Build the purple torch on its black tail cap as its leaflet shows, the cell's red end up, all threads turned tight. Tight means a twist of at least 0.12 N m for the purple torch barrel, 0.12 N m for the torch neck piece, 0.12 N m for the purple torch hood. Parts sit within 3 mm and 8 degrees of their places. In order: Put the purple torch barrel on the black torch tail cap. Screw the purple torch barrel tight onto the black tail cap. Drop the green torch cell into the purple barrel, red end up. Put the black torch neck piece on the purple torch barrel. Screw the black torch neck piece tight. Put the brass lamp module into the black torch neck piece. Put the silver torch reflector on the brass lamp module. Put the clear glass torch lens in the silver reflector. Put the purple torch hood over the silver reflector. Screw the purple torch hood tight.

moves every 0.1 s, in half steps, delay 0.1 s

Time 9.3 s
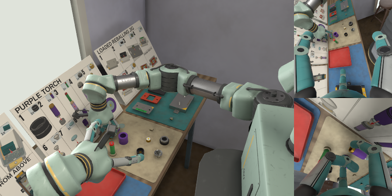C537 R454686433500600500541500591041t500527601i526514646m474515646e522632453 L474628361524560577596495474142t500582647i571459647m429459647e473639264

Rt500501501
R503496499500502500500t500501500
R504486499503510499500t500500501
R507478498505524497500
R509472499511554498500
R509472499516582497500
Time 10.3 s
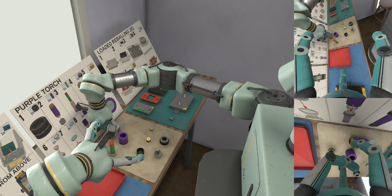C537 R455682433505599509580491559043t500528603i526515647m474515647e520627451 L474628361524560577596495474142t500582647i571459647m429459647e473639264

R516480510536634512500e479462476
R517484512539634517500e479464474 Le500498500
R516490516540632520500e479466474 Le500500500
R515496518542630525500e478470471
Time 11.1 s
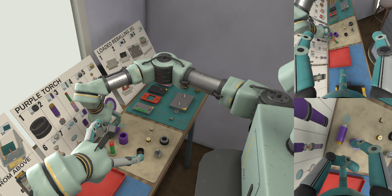C537 R459679438517593533572511432043t500528603i526515647m474515647e515616445 L474628361524560577596495474142t500582647i571459647m429459647e473639264

R506516515553622543500e472504457
R504516514554618548500e471502454
R504516512552606547500e471506454
R502516511547592543500e476510458
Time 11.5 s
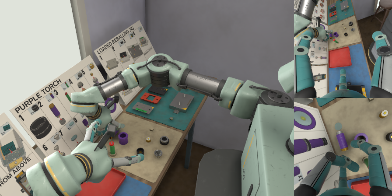C537 R460681440523586545513543411043t500528603i526515647m474515647e511615439 L474628361524560577596495474142t500582647i571459647m429459647e473639264

R502516511535568533500e483518469
R502516513524544523500e488522479
R503512509513524513500e492518487
hold
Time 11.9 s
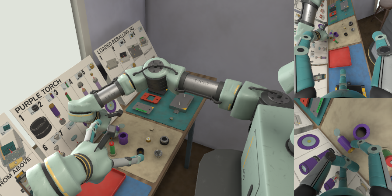C537 R460684442527581552468559426043t500528603i526515647m474515647e508616435 L474629361524560577596495474142t500582647i571459647m429459647e473639264

hold
hold
hold
R504506499
R504516499
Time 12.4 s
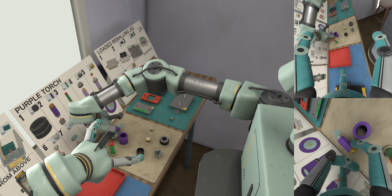C537 R460685443527580553463560429043t500528603i526515647m474515647e508617434 L474628361524560577596495474142t500582647i571459647m429459647e473639264

R504530499
R504538499
R503536499
R503528499
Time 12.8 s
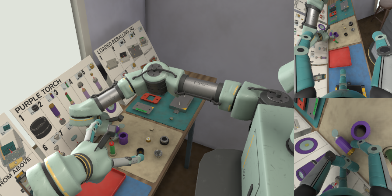C537 R460689443528580553463560429043t500528603i526515647m474515647e508620434 L474628361524560577596495474142t500582647i571459647m429459647e473639264

hold
hold
hold
hold
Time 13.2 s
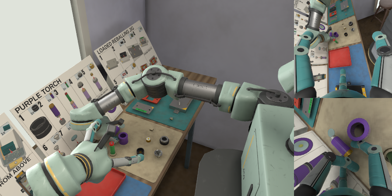C537 R460693443528580553463560429043t500528603i526515647m474515647e508623434 L474629361524560577596495474142t500582647i571459647m429459647e473639264

Ri495497500m505497500
Ri496498501m504498501
Ri496498501m504498501
Ri495497500m505497500
Ri494497499m506496499
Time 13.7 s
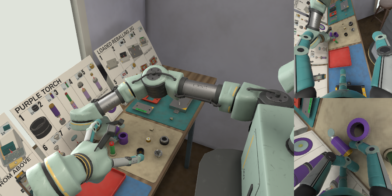C537 R460693443527580553463560429038t500528603i523513648m477513648e508623434 L474628361524560577596495474142t500582647i571459647m429459647e473639264

Ri494497499m506496499
Ri493497499m506497499
Ri493498499m507498499
Ri491498498m509498498
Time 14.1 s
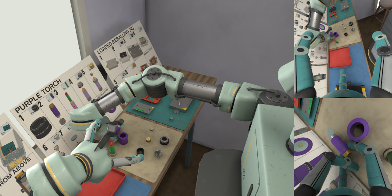C537 R460693443527580553463560429032t500528603i520510648m480510648e508623434 L474628361524560577596495474142t500582647i571459647m429459647e473639264

Ri489498496m511499496
Ri488499496m512499496
Rm513500496
hold
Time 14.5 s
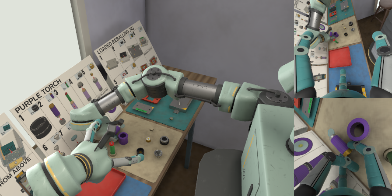C537 R460693443527580553463560429031t500528603i519510648m481510648e508623434 L474628361524560577596495474142t500582647i571459647m429459647e473639264

hold
R502484501
R504468501
R504442501497500503500
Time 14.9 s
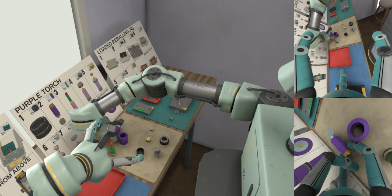C537 R460693443528580553463560429032t500528603i519510648m481511648e508623434 L474628361524560577596495474142t500582647i571459647m429459647e473639264

R508426503487500506500
R520432511466500518500
R535448520444500528500
R549468531426500538500
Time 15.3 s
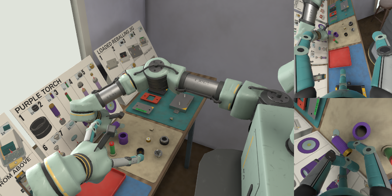C537 R460684443525584549462555426032t500528603i519510648m481511648e510616438 L474629361524559577596495474142t500582647i571459647m429459647e473639264

R557480536418500544500
R562488540415500545500
R564492541413502545500
R564494541413502545500
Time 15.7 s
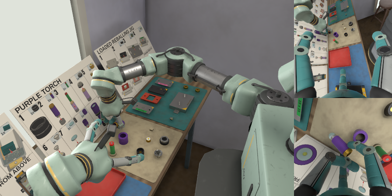C537 R467681447507599512455514412032t500528603i519510648m481511648e531619462 L474628361524560577596495474142t500582647i571459647m429459647e473639264

R563496538413502546500
R563498538413500546500
R563502538415500545500
R557504536420502543500
